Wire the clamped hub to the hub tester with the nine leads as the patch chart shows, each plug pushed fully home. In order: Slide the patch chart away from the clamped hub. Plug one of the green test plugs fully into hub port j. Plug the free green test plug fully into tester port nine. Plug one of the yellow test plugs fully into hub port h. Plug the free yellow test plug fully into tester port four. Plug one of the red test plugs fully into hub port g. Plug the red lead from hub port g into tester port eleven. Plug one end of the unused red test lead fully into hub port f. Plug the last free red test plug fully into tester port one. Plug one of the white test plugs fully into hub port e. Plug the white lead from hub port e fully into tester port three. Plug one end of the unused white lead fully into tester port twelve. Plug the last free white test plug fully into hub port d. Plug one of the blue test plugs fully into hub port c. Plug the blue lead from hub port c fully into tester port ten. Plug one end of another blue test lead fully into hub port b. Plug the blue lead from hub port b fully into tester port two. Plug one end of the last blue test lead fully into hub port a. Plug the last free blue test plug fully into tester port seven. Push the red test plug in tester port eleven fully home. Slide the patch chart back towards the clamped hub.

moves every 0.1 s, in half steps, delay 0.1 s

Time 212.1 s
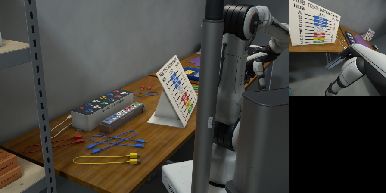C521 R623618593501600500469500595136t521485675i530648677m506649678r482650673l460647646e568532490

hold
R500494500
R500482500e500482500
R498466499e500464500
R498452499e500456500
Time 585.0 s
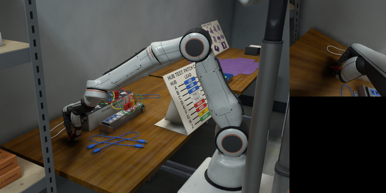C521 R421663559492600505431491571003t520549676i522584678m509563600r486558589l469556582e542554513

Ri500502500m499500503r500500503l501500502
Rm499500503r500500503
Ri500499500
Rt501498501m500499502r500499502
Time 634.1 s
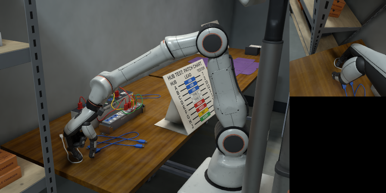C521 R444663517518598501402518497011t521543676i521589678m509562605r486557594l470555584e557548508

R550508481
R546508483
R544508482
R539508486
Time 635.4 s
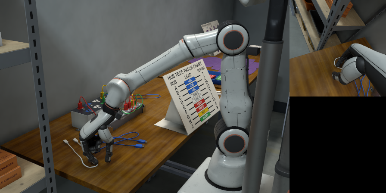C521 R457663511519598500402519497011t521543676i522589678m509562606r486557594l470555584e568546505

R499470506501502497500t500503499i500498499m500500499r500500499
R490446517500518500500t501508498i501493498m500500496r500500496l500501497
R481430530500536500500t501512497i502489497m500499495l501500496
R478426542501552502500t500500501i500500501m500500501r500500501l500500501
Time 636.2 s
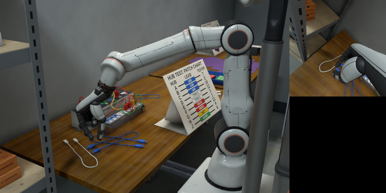C521 R450639523514598490416518551005t521547676i522586677m509562605r486557594l470556584e570546505

R473472550507570503500t500499501i500501501m499500500r499500500l501500500
R471490549506570501500t500497500m500500501l500500501
R471496549507570500500
R473500550507572500500m500500501r500500501
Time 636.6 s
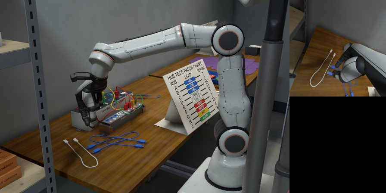C521 R443633534506599486454515587006t521547676i522587678m509562605r486557593l470555584e559548506

R474500547507570500500
R473504550507572500500l501500500
R472508548506570498500
R472518548505570497500
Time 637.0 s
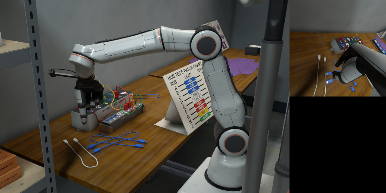C521 R437634544498599489506511599007t522546676i522587678m509562605r486557594l470556585e540554508

R471528546505570497500
R473534545505570497500
R474534544505566497500
R478528539503556498500
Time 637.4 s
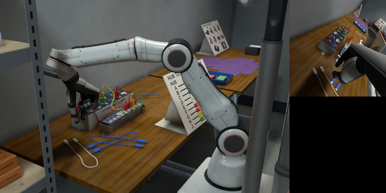C521 R430640555496600494555507583007t522546676i522587678m509562605r486557594l470556585e519569513

R483522531502544499500
R491514518502526499500
hold
R503500501500502500500
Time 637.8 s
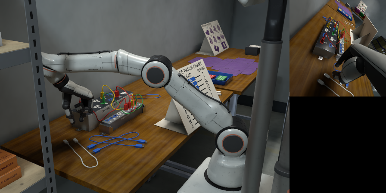C521 R427644560496600497576505565007t522546676i522587678m509562605r486557594l470556585e510579517

hold
R503498501
R503498498
R510506483500514500500
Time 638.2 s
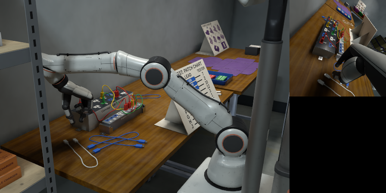C521 R427644560496600497576505565007t522546676i522587678m509562605r486557594l470556585e509579517

R515518465500532500500
R517534454499542498500
R519544453499544498500
R512544472499530498500
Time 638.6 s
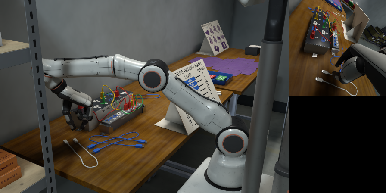C521 R430650551495600498591505541007t522546676i522587678m509562605r486557594l470556585e507582516

R505538494497512499500
R503524505
hold
R503498501500500500500
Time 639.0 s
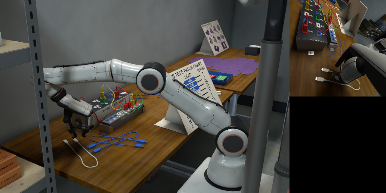C521 R430656551495600498593505536007t522546676i522587678m509562605r486557594l470556585e506584517

hold
hold
R498508511501498497500
R493518522503498493500
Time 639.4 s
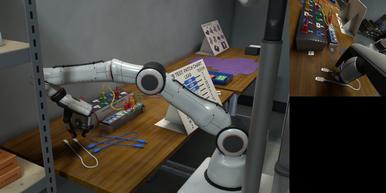C521 R430657551496600498593504536007t522546676i522587678m509562605r486557594l470556585e505586517

R490524528504498492500
R491522526504496492500
R496518515
R500514507
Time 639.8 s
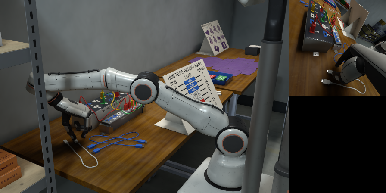C521 R428662556502600500592498538007t522546676i522587678m509562605r486557594l470556585e500595519

R504506502
R503502501
Rt500500501
hold
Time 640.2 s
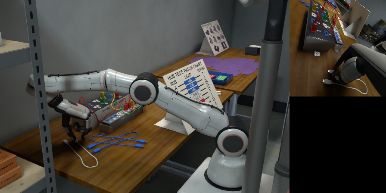C521 R428662557501600501592499538006t521547676i522587678m509562605r486557594l470556585e500595519

hold
R502502499
R499502496
R497504495
R495506493
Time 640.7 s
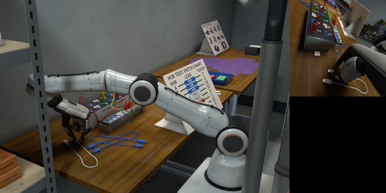C521 R427662556501600501592499538006t521547677i522587678m509562605r486557594l470556585e499596519

R497506495t501498501
R497508495
Rt501498500
hold
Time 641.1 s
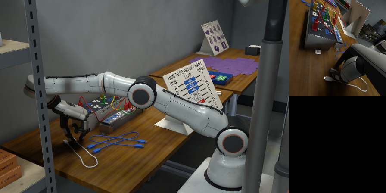C521 R425663555501600501592499538007t521546677i522587678m509562605r486557594l470556585e498599519

hold
Rt501499500
hold
Ri502497500
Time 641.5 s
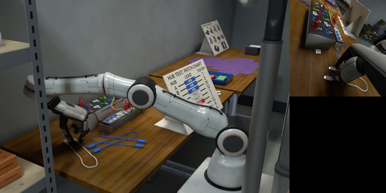C521 R425664555501600501592499538007t521546677i522587678m509562605r486557594l470556585e498599519

Ri502496500
Ri502496500
Ri502495499
Ri502494499
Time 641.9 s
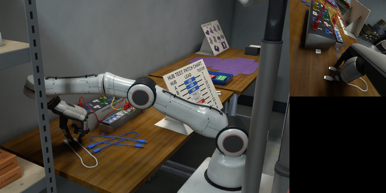C521 R426664555501600501592499538005t521546677i524583679m509562605r486557594l470556585e498599519

hold
hold
hold
hold
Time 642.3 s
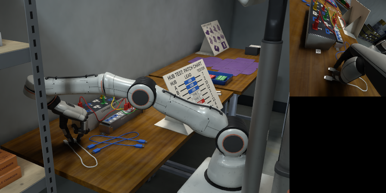C521 R425664555501600501592499538003t521546677i526578678m509562605r486557594l470556585e498599519

hold
Ri500498499
R502502499i501497499
R501502497499500503500i501496499
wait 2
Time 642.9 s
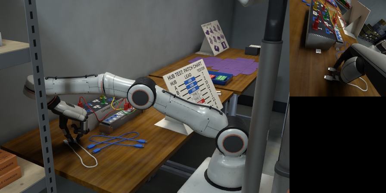C521 R425664555500600500592500538002t522546676i527577677m509562605r486557594l470556585e498598519

R501502497498500501500i500498499
R499502496
hold
hold
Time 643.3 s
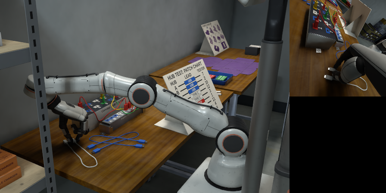C521 R425664554499600500592501538002t522546676i527576677m509562605r486557594l470556585e498598519

Rt500498500
hold
hold
R502500499
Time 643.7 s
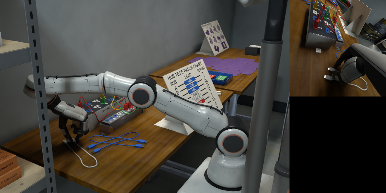C521 R425664554499600500592501538002t522545676i527576677m509562605r486557594l470556585e498598519

Rt500505499i496500500m500500499r500500499l500500499
R501500497t500507499i496499500m500500496r500500497l500500497
Rr500500496l501500496
R501500497i500496499m500500496r500500496
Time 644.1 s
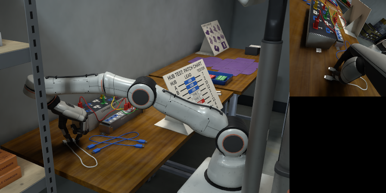C521 R424664554500600500592500538001t522547676i523577677m509562603r486557592l469556583e498599518

R501500497t500505499i501495498m500500496r500501497l501501497
R501498497r500501497l500501498
R501490497
R502480499l500500499
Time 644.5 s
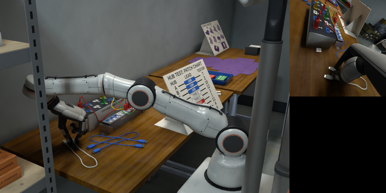C521 R424663554500600500592500538000t521548676i523576677m509562599r486558588l470557579e497600518

R503478501t499504499
Rt500503499m500500499
Rt501503499i500499500m500501498r500501499l501501499
R506498501t500501502i499503503m500500507r500499507l501499506
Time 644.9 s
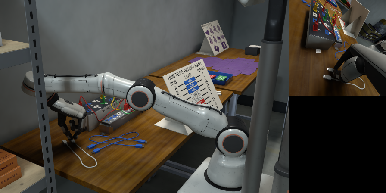C521 R424660554500600500592500538000t521553675i524573676m509562598r486558587l469557579e497600518

Rt500500502m500500508
Rt500501501i500500501
Rt500505500
Rt500497500i499507500
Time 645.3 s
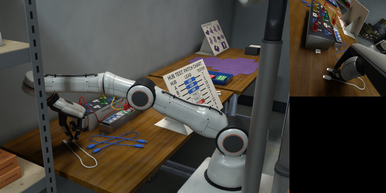C521 R424660554500600500592500538000t521554677i523575678m509562605r486557594l470555585e497600518

R503498501t500492500i498512500
hold
hold
hold
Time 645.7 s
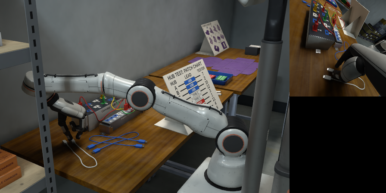C521 R424660554500600500592500538005t521547677i522585678m509562605r486557594l470556585e497600518

hold
R504496499i500501500
R504494499
R503490501
R503484501
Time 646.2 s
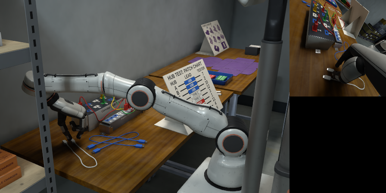C521 R424660554500600500592500538006t521547677i522586678m509562605r486557594l470556585e497600518

R506484501501500502500
hold
hold
hold
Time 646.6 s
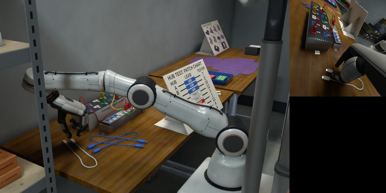C521 R424657554499600500592501538006t521547677i522586678m509562605r486557594l470556585e498598518

hold
R518494498498496501500
R533490492497494502500
R539488490496494505500
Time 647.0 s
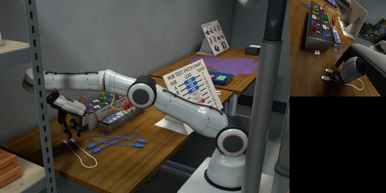C521 R426657553499600499592501540006t521547677i522586678m509562605r486557594l470556585e502590517

R533492492497494507500
R521494495
hold
hold
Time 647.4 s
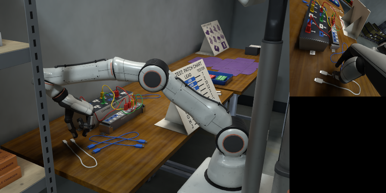C521 R431656551495600498590505543006t521547677i522586678m509562605r486557594l470556585e508581516

hold
R490508510502504496500
R478516517502508492500
R473526521503510491500
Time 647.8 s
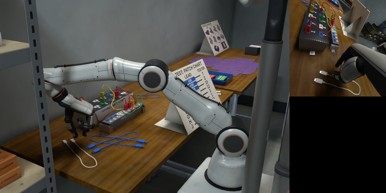C521 R430657553498600499591503541006t521547677i522586678m509562605r486557594l470556585e503588518

R478526517505510494500
R488522511
R496516505500502500500
R501506502
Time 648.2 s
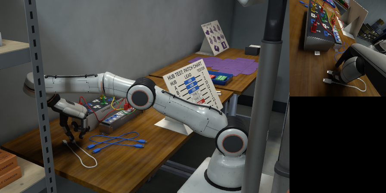C521 R426662556502600501593498536006t521547676i522586678m509562605r486557594l470556585e497601519

hold
hold
R502504499t501498500
R501504497
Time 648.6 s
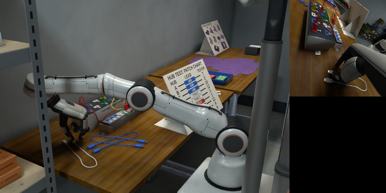C521 R425662556501600501593498536005t521548676i522586678m509562605r486557594l470556585e497601519

R501504497t501497501
hold
Rt500496501
Rt500496501
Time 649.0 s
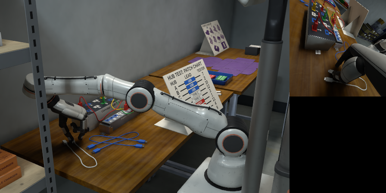C521 R425662555502600501593498536005t521548676i522586678m509562605r486557594l470556585e497602519

hold
hold
hold
Rt500497501i502497500
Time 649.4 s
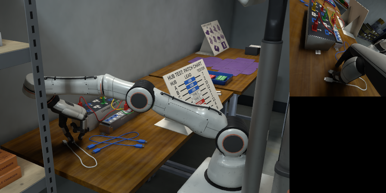C521 R425662555502600501593498536006t521547676i522586678m509562605r486557594l470556585e497602519

hold
Ri502496500
Ri502495499
Ri502495499
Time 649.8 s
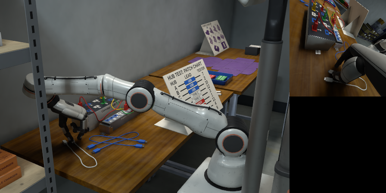C521 R425662555501600501593498536004t521546677i525581678m509562605r486557594l470556585e497602519

Ri502495499
Ri502495499
Ri501496499
Ri501497499
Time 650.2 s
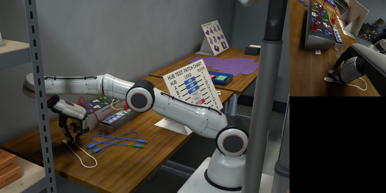C521 R425662555501600501593498536001t521546677i528574676m509562605r486557594l470556585e497602519

Ri501499500
hold
Ri501500500
R502504499i501500500
R497510495500500500500
R492516491501500502500t501497501
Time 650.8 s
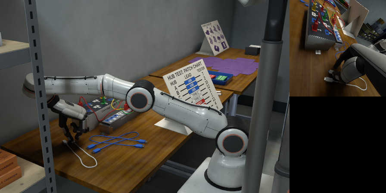C521 R425662555501600501593499536000t521546677i529574676m509562605r486557594l470556585e496603519

R494514492
R498508497498500501500
R499506498i501499500
R501506497i501498500
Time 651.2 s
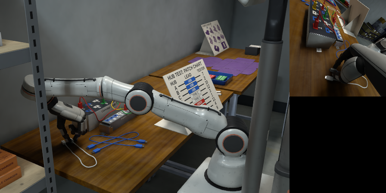C521 R423664554500600501593500536001t521546677i529575677m509562605r486557594l470556585e496604519

Ri501497499
R502506496i499496498
Ri499497499
Ri499498499
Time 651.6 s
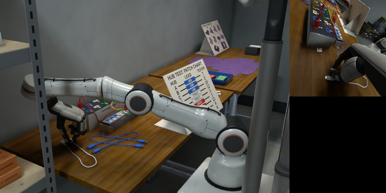C521 R422664554499600501593500536000t522546677i530573676m509562605r486557594l470556585e495604519

Ri499498499
Ri499499499
Ri499500500
hold
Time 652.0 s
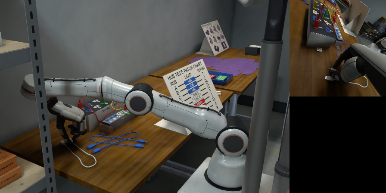C521 R422664553499600501593500536001t522546677i529573676m509562605r486557594l470556585e495604519

Rt500507499i494503501m500500499r500500499l500500499
R503506498500500500500t501513497i496497499m500500495r500500496l500500496
R502506496t501517495i498491496l501500496
Rt500514496i501489496m500500495r500500496l501501496
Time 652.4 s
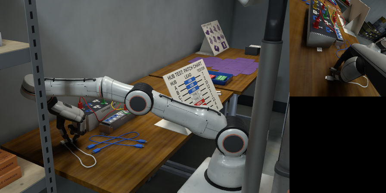C521 R422664553499600501593501536000t522549677i524576677m509562602r486557591l470556582e495604518

R504506499t500513496i502487495m500500496r500500496l501501496
Rm500500496r500500496
Rm500500496r500501496l500501497
Rt499513496m500500496r500501496l500501497
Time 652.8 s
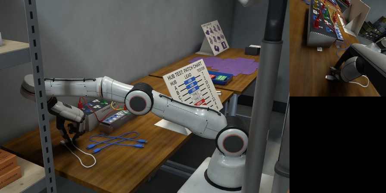C521 R422664553499600501593501536000t521550676i524575677m509563597r486557586l470557578e495604518

Rm500500496r500501496l500501497
R504502499m500500496r499501496l500501497
R506488498t499513496m500500496e498488501
R504470499m500501497r499502498l500501498e498470501
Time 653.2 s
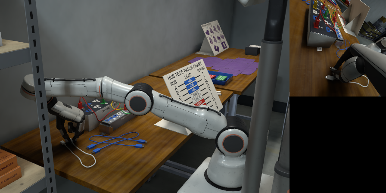C521 R422664553499600501593501536000t520550676i524575676m509563592r486558581l469558574e495603518

R504450499e500456500
R504446499e500452500
R503448501t500513496i502487495m500500499r500502499e500454500
R503454501e500458500
